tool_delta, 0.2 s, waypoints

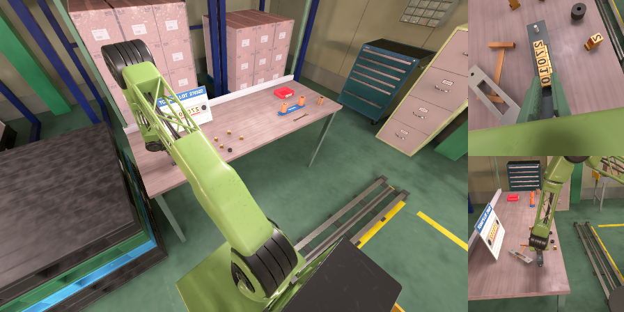R -295 846 805, 55 76 34, 54 0 -84, 18. Base. Camera 886, 0 73 68, 100 0 0

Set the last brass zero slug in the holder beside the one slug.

R500500500500500500492
